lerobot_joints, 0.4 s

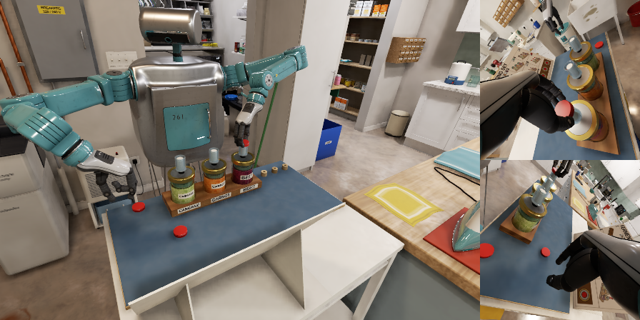R joints 88 62 -75 83 115 -76 -56, 502 -320 1079, 0 0 -100, 27 96 -1, 15, tips 15 26 125, 15 68 126, 7 44 74. L joints 127 49 -116 128 91 -42 24, 399 107 1107, 0 0 -100, -57 82 0, 34, tips 16 -22 124, 22 -71 125, 4 -72 125. Torso joints 355. Base. Camera 1086 -331 1480, -74 46 -49, 51 86 4
{"right_j1.pos": 87.8, "right_j2.pos": 61.7, "right_j3.pos": -75.3, "right_j4.pos": 82.7, "right_j5.pos": 115.4, "right_j6.pos": -76.1, "right_j7.pos": -55.7, "right_grip.pos": 16, "right_thumb_x.pos": 15.0, "right_thumb_y.pos": 25.6, "right_thumb_z.pos": 124.6, "right_index_x.pos": 15.4, "right_index_y.pos": 68.1, "right_index_z.pos": 125.6, "right_middle_x.pos": 6.7, "right_middle_y.pos": 43.6, "right_middle_z.pos": 73.6, "left_j1.pos": 126.9, "left_j2.pos": 49.5, "left_j3.pos": -116.2, "left_j4.pos": 128.0, "left_j5.pos": 90.9, "left_j6.pos": -42.1, "left_j7.pos": 24.4, "left_grip.pos": 35, "left_thumb_x.pos": 15.5, "left_thumb_y.pos": -22.5, "left_thumb_z.pos": 124.5, "left_index_x.pos": 21.5, "left_index_y.pos": -70.9, "left_index_z.pos": 125.1, "left_middle_x.pos": 3.7, "left_middle_y.pos": -71.8, "left_middle_z.pos": 125.5, "t1.pos": 354.8, "forward.pos": 0.0, "left.pos": 0.0, "turn_left.pos": 0.0}

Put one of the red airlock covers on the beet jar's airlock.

{"right_j1.pos": 87.4, "right_j2.pos": 62.5, "right_j3.pos": -75.3, "right_j4.pos": 84.3, "right_j5.pos": 115.3, "right_j6.pos": -75.3, "right_j7.pos": -54.9, "right_grip.pos": 17, "right_thumb_x.pos": 15.1, "right_thumb_y.pos": 24.5, "right_thumb_z.pos": 124.6, "right_index_x.pos": 15.4, "right_index_y.pos": 69.1, "right_index_z.pos": 125.6, "right_middle_x.pos": 6.6, "right_middle_y.pos": 43.6, "right_middle_z.pos": 73.3, "left_j1.pos": 126.6, "left_j2.pos": 49.5, "left_j3.pos": -116.4, "left_j4.pos": 128.1, "left_j5.pos": 90.2, "left_j6.pos": -41.8, "left_j7.pos": 24.8, "left_grip.pos": 20, "left_thumb_x.pos": 15.9, "left_thumb_y.pos": -33.1, "left_thumb_z.pos": 122.3, "left_index_x.pos": 21.1, "left_index_y.pos": -64.4, "left_index_z.pos": 123.8, "left_middle_x.pos": 4.0, "left_middle_y.pos": -66.5, "left_middle_z.pos": 124.2, "t1.pos": 354.8, "forward.pos": 0.0, "left.pos": 0.0, "turn_left.pos": 0.0}
